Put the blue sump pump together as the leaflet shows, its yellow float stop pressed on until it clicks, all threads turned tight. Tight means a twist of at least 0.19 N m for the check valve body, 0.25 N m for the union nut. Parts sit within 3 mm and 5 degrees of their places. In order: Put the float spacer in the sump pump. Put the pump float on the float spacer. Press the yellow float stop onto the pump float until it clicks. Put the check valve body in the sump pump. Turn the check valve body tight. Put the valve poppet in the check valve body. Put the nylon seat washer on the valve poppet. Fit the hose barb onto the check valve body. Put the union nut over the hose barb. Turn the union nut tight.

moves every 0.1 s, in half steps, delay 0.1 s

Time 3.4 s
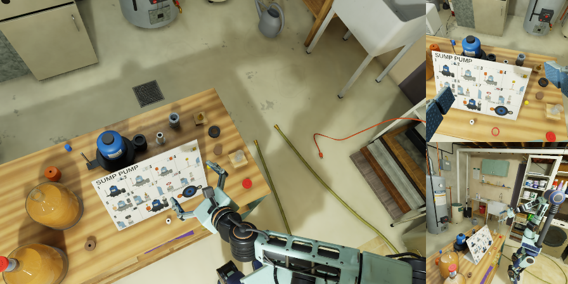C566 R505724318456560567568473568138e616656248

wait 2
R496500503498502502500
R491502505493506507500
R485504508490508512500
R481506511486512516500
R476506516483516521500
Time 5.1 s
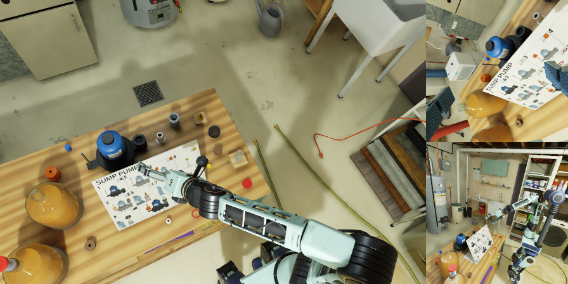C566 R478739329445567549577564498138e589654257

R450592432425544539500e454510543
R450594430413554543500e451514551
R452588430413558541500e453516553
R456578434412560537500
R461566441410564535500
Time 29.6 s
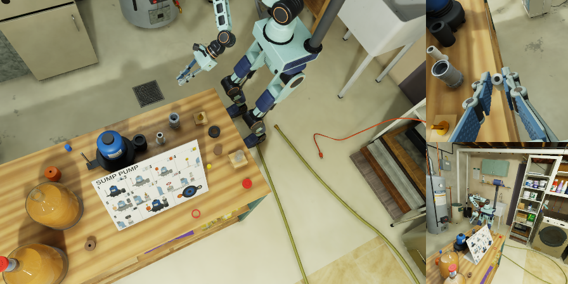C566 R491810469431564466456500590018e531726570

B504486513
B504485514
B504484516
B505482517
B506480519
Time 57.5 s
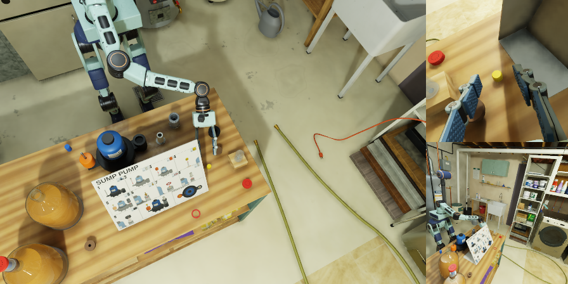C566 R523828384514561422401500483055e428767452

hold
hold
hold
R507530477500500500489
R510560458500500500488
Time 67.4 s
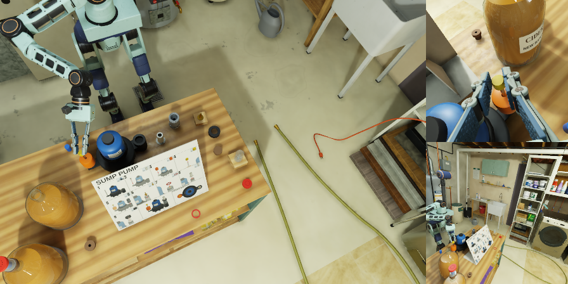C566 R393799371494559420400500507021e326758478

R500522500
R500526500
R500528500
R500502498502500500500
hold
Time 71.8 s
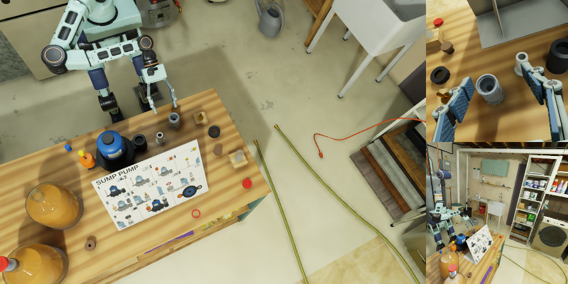C566 R475811431531564429408500460080e370760449

R525520517500496500500e524514497
R511510507
hold
hold
hold
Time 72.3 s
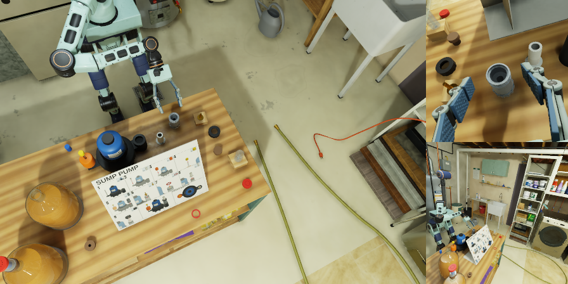C566 R479815434533564430410500457080e376764448

hold
R505528491500498500493
R510554482502498500488
R511562478e512498498
R511558480500500500500e517490493
R509544480e516500498
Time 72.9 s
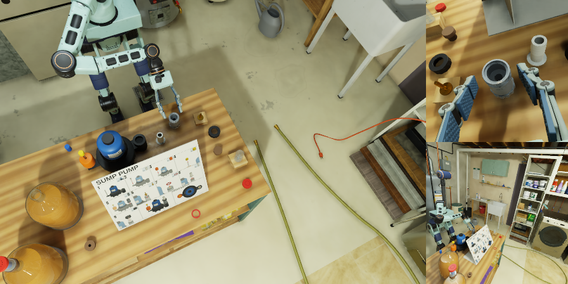C566 R481824430533564431410500457068e377765448

R508530485
R505514491
hold
hold
R498498502500500500460
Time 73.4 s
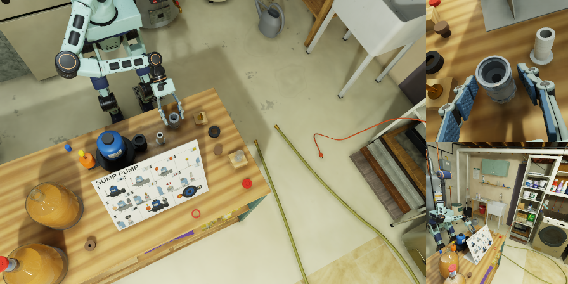C566 R482831427533564431410500457068e379766447

R498500500500500500460
R500500500500500500460
R500500500500500500460
R500500500500500500460
R500500500500500500490
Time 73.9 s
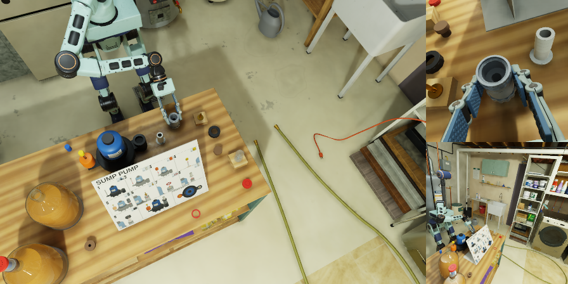C566 R482831427533564431410500457047e379765447

R500500500500500500490
R500500500500500500490
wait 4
R497474496
R493446493
R485426482500502500500
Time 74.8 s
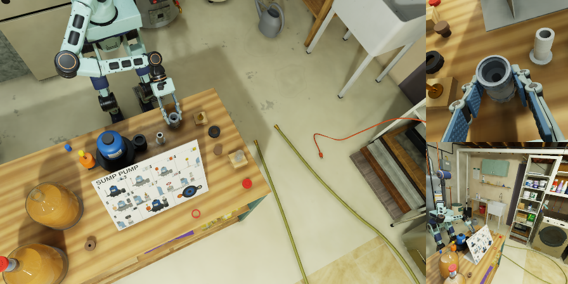C566 R482829427533564431410500457047e378764447

R476418473500504500500
R469414464500506500500
R462416459500506500500e455454508
R454428448500506500500e450460515
R447442439498508498500
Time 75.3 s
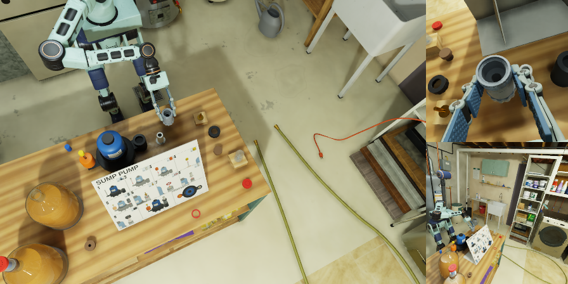C566 R475808419530565430408500460047e369751448

R440466432498506498500
R433488427498506500500
R433508427500506500500e443500528
R437522430500506500500e451512525
R445526437498506500500
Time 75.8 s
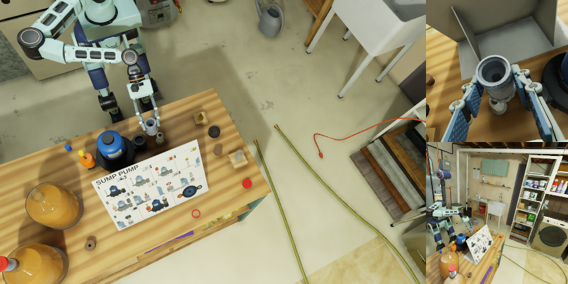C566 R459801401526565428406500466047e353744454

R455524452498504500500
R469518468
R481512480500502500500
R491506491
hold
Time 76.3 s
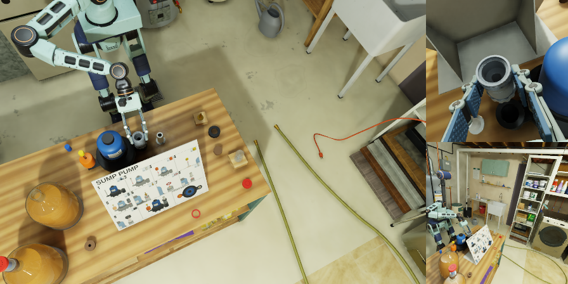C566 R448806389524564427405500469047e346747458

hold
hold
R492504527
R485510553
R485512549
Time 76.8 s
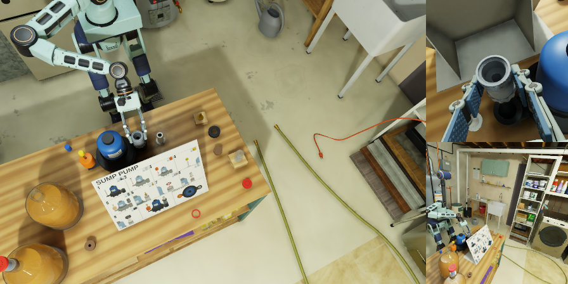C566 R446808393524564427405500469047e345747459

R492512527
R496514513
R499514506
R500508500
hold
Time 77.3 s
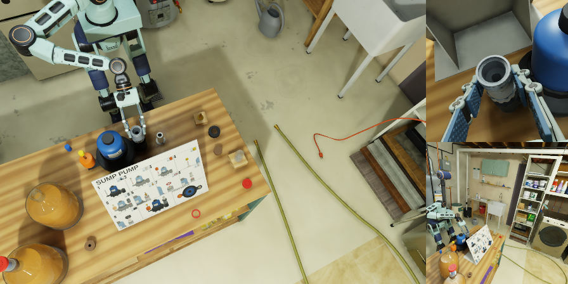C566 R445811398524564427405500469047e342749461

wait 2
R500500500
R498502500
R498504500
R500506502
R500508502
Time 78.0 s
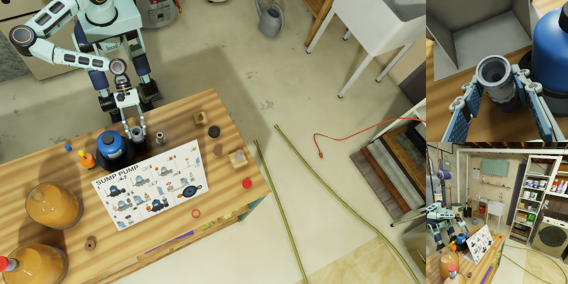C566 R444812398524564427405500469047e342750461

R500508500
R500508500
R500508500
R500508500
R500508500
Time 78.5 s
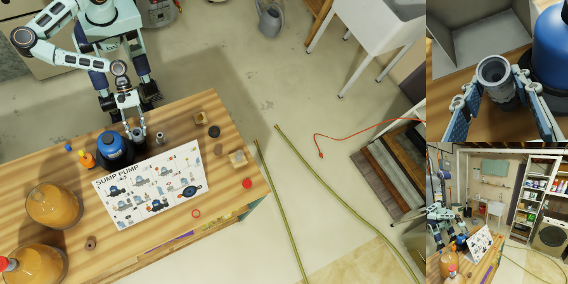C566 R445814398524564427405500469047e343751461

hold
R500500500
hold
hold
hold
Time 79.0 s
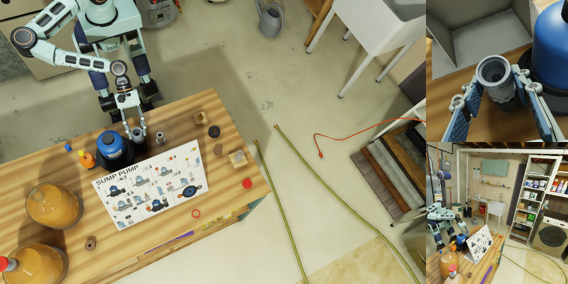C566 R445814398524564427405500469047e343751461

hold
hold
R500500500500500500510
hold
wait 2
R500500498502500500500
